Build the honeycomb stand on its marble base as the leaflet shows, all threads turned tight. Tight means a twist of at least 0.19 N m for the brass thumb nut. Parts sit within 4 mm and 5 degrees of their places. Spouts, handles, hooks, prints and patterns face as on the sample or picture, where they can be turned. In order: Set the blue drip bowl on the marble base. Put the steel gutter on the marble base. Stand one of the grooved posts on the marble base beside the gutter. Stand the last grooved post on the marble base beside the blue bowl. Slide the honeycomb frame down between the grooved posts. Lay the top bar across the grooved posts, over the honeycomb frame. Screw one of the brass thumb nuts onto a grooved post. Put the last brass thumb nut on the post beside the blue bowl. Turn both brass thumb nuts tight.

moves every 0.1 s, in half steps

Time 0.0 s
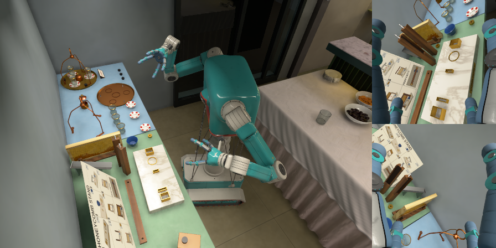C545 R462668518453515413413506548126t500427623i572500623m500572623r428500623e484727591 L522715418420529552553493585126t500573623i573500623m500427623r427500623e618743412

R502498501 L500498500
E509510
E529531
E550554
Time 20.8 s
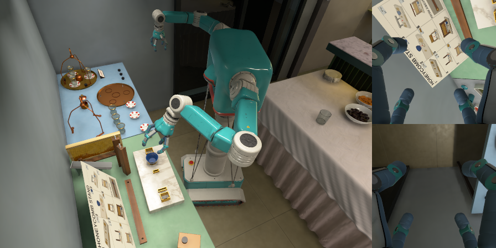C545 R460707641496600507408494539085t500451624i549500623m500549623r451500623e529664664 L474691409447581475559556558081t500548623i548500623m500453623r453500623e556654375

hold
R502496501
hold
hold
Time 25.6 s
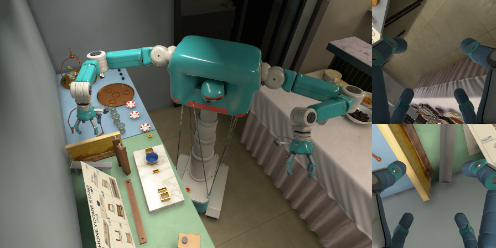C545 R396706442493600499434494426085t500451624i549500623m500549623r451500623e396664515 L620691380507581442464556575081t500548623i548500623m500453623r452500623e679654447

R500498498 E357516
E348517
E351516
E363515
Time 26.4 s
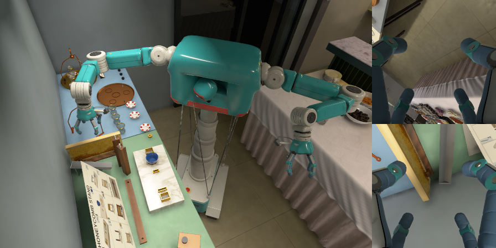C545 R396707442493600499434494425085t500451624i549500623m500549623r451500623e396664514 L621691381507581442464556575081t500548623i548500623m500453623r452500623e679654448

hold
hold
hold
hold
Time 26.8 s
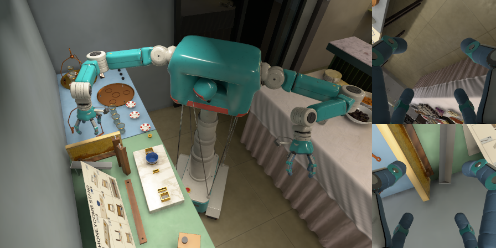C545 R396707442493600499434494425085t500451624i549500623m500549623r451500623e396664514 L621691381507581442464556575081t500548623i548500623m500453623r452500623e679654448

hold
R497512498
R493528493
R486552488
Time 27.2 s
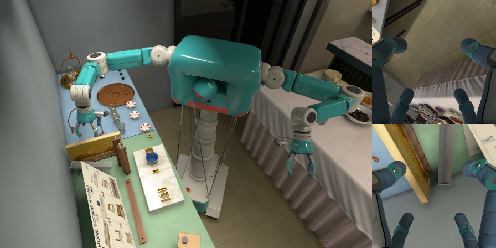C545 R395711441493600499434494425085t500451624i549500623m500549623r451500623e397666514 L621691381507581442464556575081t500548623i548500623m500453623r452500623e679654448

R481568485
R479586481
R477594477
R475598476
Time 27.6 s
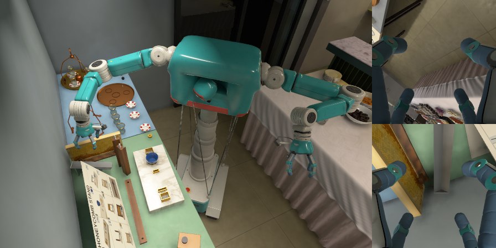C545 R390730436493600499434494425085t500451624i549500623m500549623r451500623e399675510 L621691381507581442464556575081t500548623i548500623m500453623r452500623e679654448

R475598476
R479588481
R483574483
R486552488
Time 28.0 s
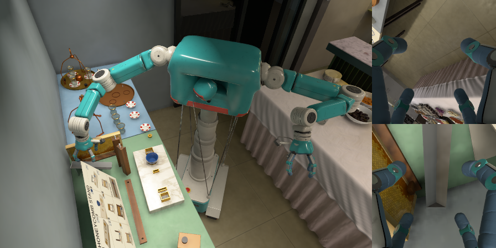C545 R386749432493600499434494425085t500451624i549500623m500549623r451500623e403684504 L621691381507581442464556575081t500548623i548500623m500453623r452500623e679654448

R491532492
R497514498
hold
R499498502 L499496502
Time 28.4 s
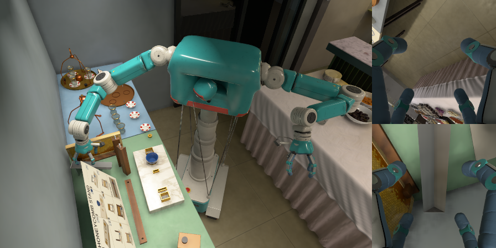C545 R385752431493600499434494425085t500451624i549500623m500549623r451500623e405686502 L621691381507581442464556575081t500548623i548500623m500453623r452500623e679654448

hold
hold
R500510500
R497524501
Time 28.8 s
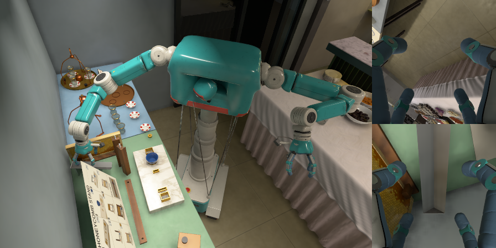C545 R385754431493600499434494425085t500451624i549500623m500549623r451500623e405687502 L620691381507581442464556575081t500548623i548500623m500453623r452500623e679654447

R497542501
R494554501
R494554501
R494548501
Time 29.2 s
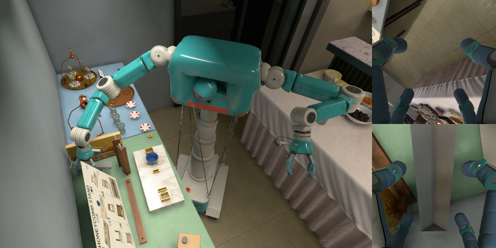C545 R384765431493600499434494425085t500451624i549500623m500549623r451500623e408691499 L620691381507581442464556575081t500548623i548500623m500453623r452500623e679654447

R497540501
R497534501
R497532501
R499532502
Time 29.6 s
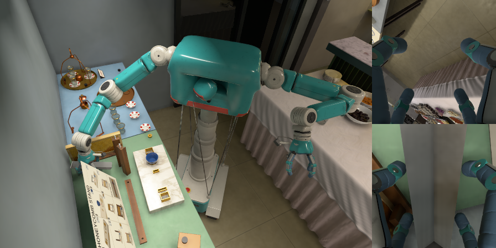C545 R383773431493600499434494425085t500451624i549500623m500549623r451500623e411695496 L620691381507581442464556575081t500548623i548500623m500453623r452500623e679654447

R499528502
R500524500
R500512500
R500502500
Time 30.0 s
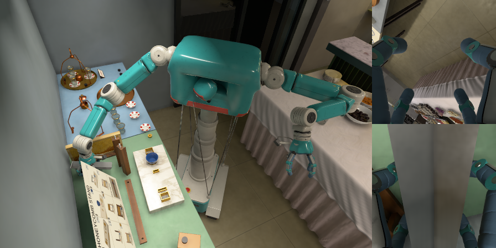C545 R383778431493600499434494425085t500451624i549500623m500549623r451500623e414697493 L620691380507581442464556575081t500548623i548500623m500453623r452500623e679654448

hold
Rt500505500i495500500m500495500r505500500
hold
Ri495500500m500495500r505500500
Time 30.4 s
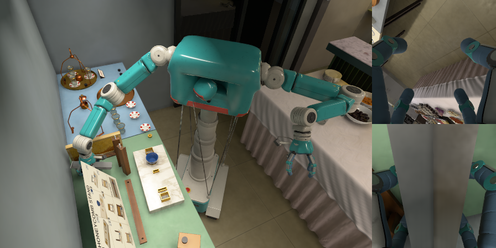C545 R383778431493600499434494425077t500455624i545500623m500545623r455500623e414697493 L620691381507581442464556575081t500548623i548500623m500453623r452500623e679654448

Rt500505500i495500500m500495500r505500500
Ri495500500m500495500r505500500
Rt500505500i495500500m500495500r505500500
Rt500505500i495500500m500495500r505500500
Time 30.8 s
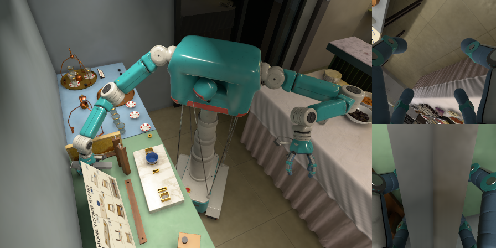C545 R383778431493600499434494425067t500460624i540500623m500540623r460500623e414697493 L620691381507581442464556575081t500548623i548500623m500453623r452500623e679654447

Rt500506500i495500500m500495500r505500500
Rt500506500i495500500m500495500r505500500
Rt500506500i495500500m500495500r505500500
Rt500506500i495500500m500495500r505500500
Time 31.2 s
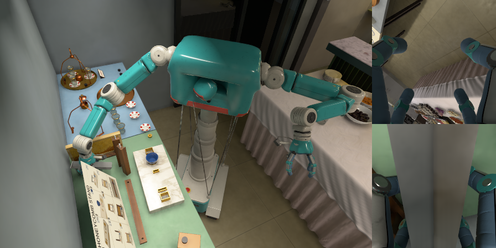C545 R383778431493600499434494425055t500467624i535500623m500535623r465500623e414697493 L620691381507581442464556575081t500548623i548500623m500453623r452500623e679654447

Rt500506500i495500500m500495500r505500500
Rt500506500i495500500m500495500r505500500
Rt500506500i495500500m500495500r505500500
Rt500506500i495500500m500495500r505500500
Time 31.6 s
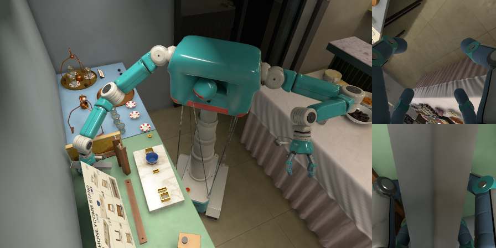C545 R383778431493600499434494425042t500474624i529500623m500529623r471500623e414697493 L620691381507581442464556575081t500548623i548500623m500453623r452500623e679654447

Rt500506500i495500500m500495500r505500500
Rt500506500i495500500m500495500r505500500
Rt500506500i495500500m500495500r505500500
Rt500506500i495500500m500495500r505500500
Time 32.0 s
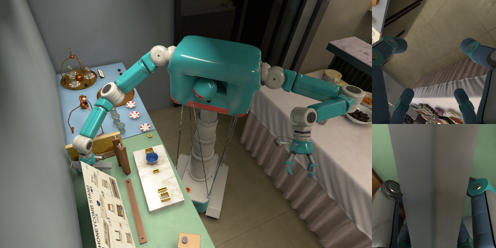C545 R383778431493600499434494425029t500482624i524500623m500524623r476500623e414697493 L620691381507581442464556575081t500548623i548500623m500453623r452500623e679654448

Rt500506500i495500500m500495500r505500500
Rt500506500i495500500m500495500r505500500
Rt500506500i495500500m500494500r506500500
Rt500500499i500500499m500494500r506500500
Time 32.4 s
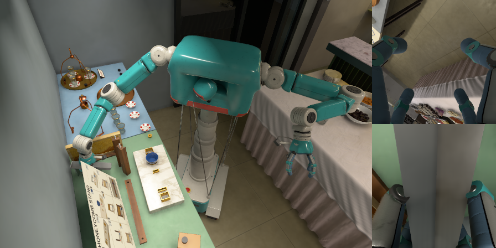C545 R383778431493600499434494425018t500487624i520500624m500519624r482500623e414697493 L620691381507581442464556575081t500548623i548500623m500453623r452500623e679654448

Ri501500500m500499500r506500500
Rr506500500
Rt500507498i493500498m500493497r505500497
Rt500514494i482500492m500483491r513500492
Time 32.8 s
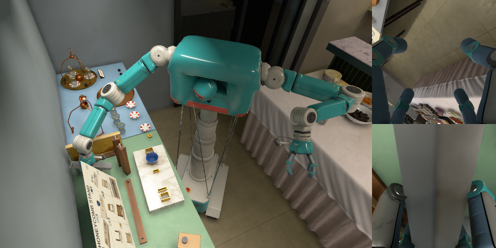C545 R383778431493600499434494425014t500489622i519500623m500516623r487500623e414697493 L620691381507581442464556575081t500548623i548500623m500453623r452500623e679654448

Rt500518490i474500485m500475485r521500486
Rt500515491m500478487r520500488
Ri485500492m500485492r515500491
Rt500510494i488500495m500488494
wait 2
R502486501
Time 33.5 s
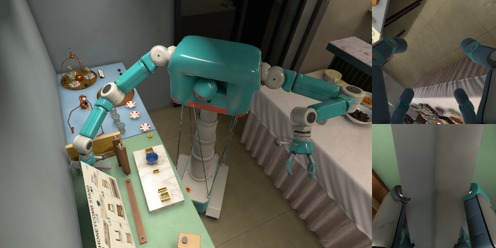C545 R383778431493600499434494425000t500495619i509500618m500507618r492500618e414697493 L620691381507581442464556575081t500548623i548500623m500453623r452500623e679654448

R502474501
R499462502
R499454502
R499460502
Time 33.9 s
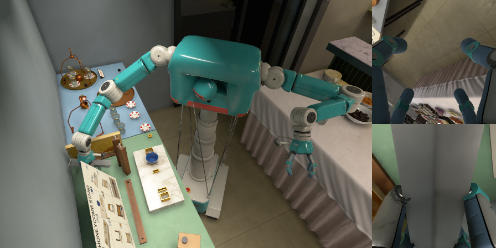C545 R383771431493600499434494425000t500495619i509500618m500507618r492500618e411695496 L620691381507581442464556575081t500548623i548500623m500453623r452500623e679654447

R501472503
R502484501i487499494m500488495r515499492
Ri487499494r515499492
Ri487499493r515499491
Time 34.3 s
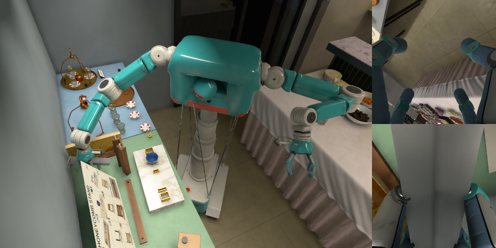C545 R383768431493600499434494425000t500495619i509500618m500508618r492500619e410693497 L620691381507581442464556575081t500548623i548500623m500453623r452500623e679654447

Ri487498493m500487493r515498491
R499492502i488498494r515498491
R499480502i488498494r515498491
R502462501i488498494m500488494r515498491
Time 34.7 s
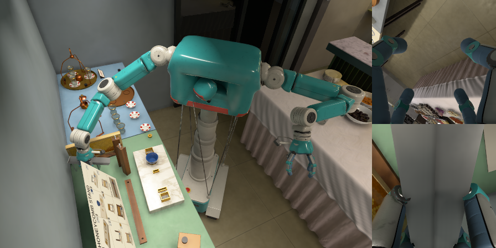C545 R383766431493600499434494425000t500495619i509500618m500508618r493500618e409693498 L620691380507581442464556575081t500548623i548500623m500453623r452500623e679654447

R502438501t500511494i488498494r515498491e478470514
R502416501i488498494r515498491e473458518
R500396500i488498494r515498491
R502388501500500500500i488498495r515498491
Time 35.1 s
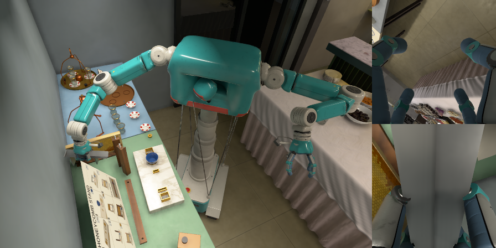C545 R383750431492600499434494425000t500495619i509500618m500508618r493500618e404685501 L620691380507581442464556575081t500548623i548500623m500453623r452500623e679654447

R502384501i489498495r515498491
R503382499i488498494r515498491
R508384498500498500500i488498494r515498491
R518390498500492500500i488498494r515498491
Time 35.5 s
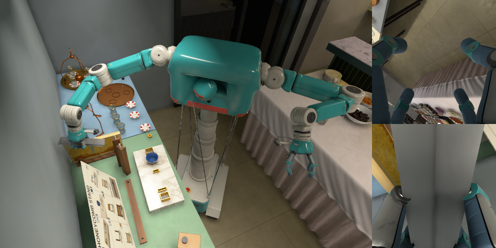C545 R384726431492600498434494425000t500495619i509500618m500508618r493500618e400675503 L620691380507581442464556575081t500548623i548500623m500453623r452500623e679654447

R541400497500482500500i488497494r515498491
R567418495502472501500i488497494r515497491
R582444494502466501500i488497494r515497491 L502498501
R589468494503464499500t500511493i488497494r515497491
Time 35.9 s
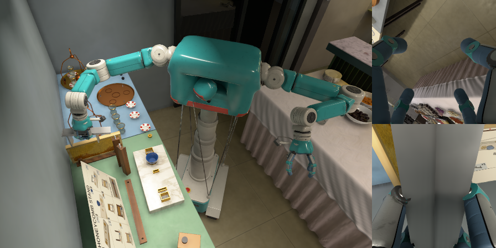C545 R396709429491600497449493414000t500495619i509500618m500508618r493500618e399669502 L620691381507581442464556575081t500548623i548500623m500453623r452500623e679654448

R589484491503462499500i488497494r515497491e504494481
R585490491501460498500i488497494r515497491e501484484
R579494492500460500500i488497495m499488495r515497491e504490481
R572500494502462501500i488497495m499488495r515497491e506504480
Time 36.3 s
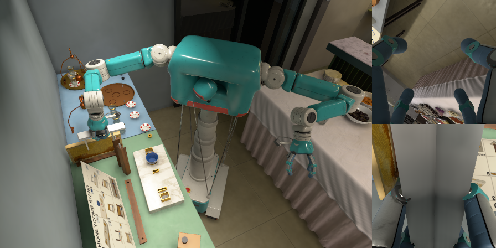C545 R414707427492600496476494403000t500495619i509500618m500508618r493500618e400667498 L621691380507581442464556575081t500548623i548500623m500453623r452500623e679654448

R566504492502462501500i488497494m499488494r515497491
R560506491500462500500i488497494m499487494r515497491
R557510491500462500500i488497494m499487493r515497491
R555512492500462500500i488497494m499488493r515497491
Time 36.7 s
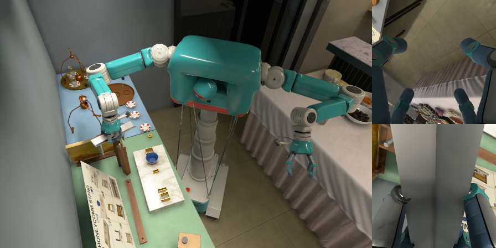C545 R428709425493600495504495400000t500495619i509500618m500508619r493500618e402670493 L621691380507581442464556575081t500548623i548500623m500453623r452500623e679654448

R553512490502462501500i488497494m499487493r515497491
R555514492502460501500i488497494m499488494r515497491
R555512492500460500500i488497495m499489495r515497491
R555514492500462500500i489497495m499488495r515497491
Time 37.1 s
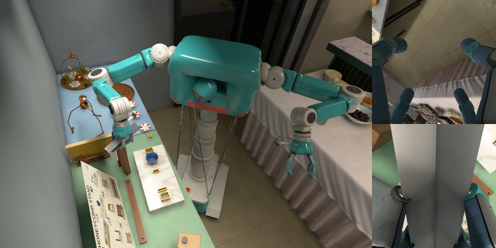C545 R439713423494600493533496406000t500495619i509500618m500508618r493500618e405673488 L621691380507581442464556575081t500548623i548500623m500453623r452500623e679654448

R555518492500462500500i488497494m499488494r515497491
R555524492502462501500i488496494m499488494r515497491
R556534493502462501500i488496494m499487493r515497491
R559546492500462500500i488496494m499488494r515497491
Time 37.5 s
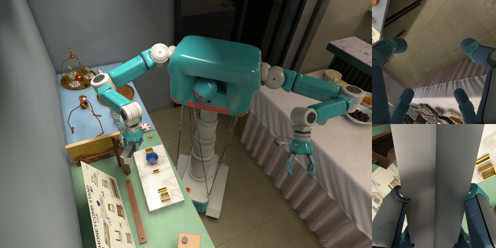C545 R451719421495600493558497419000t500495619i509500618m500508618r493500618e409677481 L621691380507581442464556575081t500548623i548500623m500453623r452500623e679654448

R559560492499462502500i488496494m499488494r515497491
R561572493499462502500i489496494m499488494r515496491
R562582492500462500500i489496495m499488494r515496491
R561588493500464500500i489496495m499488494r515496491
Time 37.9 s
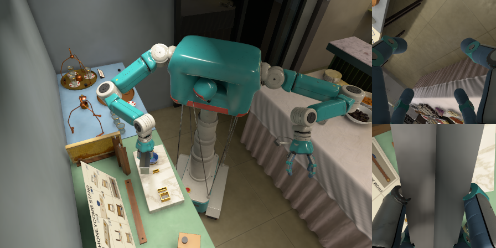C545 R464734419496600491579498439000t500495619i509500618m500508618r493500618e416685476 L621691380507581442464556575081t500548623i548500623m500453623r452500623e679654448

R559592495499466502500i489496495m499488494r515496491
R555592494499468502500t500511493i489496495m499488494r515496491e545552488
R542586495500476500500i489496495m499488494r515496491e541548494
R526576498500486500500i489496495m499488494r515496491
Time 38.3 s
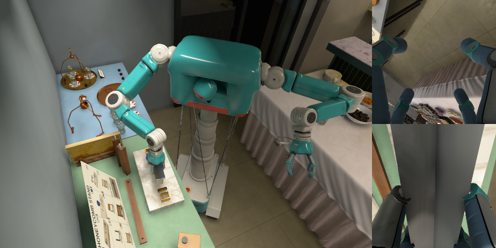C545 R475755418498600491591499458000t500495619i509500618m500508618r493500618e426696474 L621691380507581442464556575081t500548623i548500623m500453623r452500623e679654448

R510556500i489496494m499488494r515496490
R503538502498498499500i489496494m499488494r515496490
R500516500i489496495m499488494r515496491
R499502502i489496495m499488494r515496491
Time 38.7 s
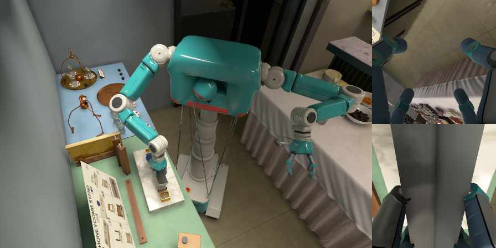C545 R477764417498600490592498461000t500495619i509500618m500508618r493500618e428699474 L621691380507581442464556575081t500548623i548500623m500453623r452500623e679654448

Ri489496495m499488494r515496491
Ri489496495m499488494r515496491
Ri489496495m499488494r515496491
Ri489496495m499488494r515496491
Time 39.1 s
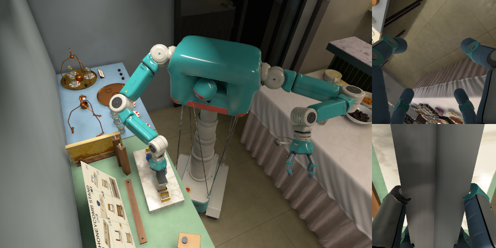C545 R477764417498600490592498461000t500495619i509500618m500508618r493500618e428699475 L621691380507581442464556575081t500548623i548500623m500453623r452500623e679654448

R501498503i489496494m499488494r515496491
R499500504501498496500i489496494m499488494r515496491
R497500505502498494500i489496495m499488494r515496491
R498500503i489496495m499488494r515496491
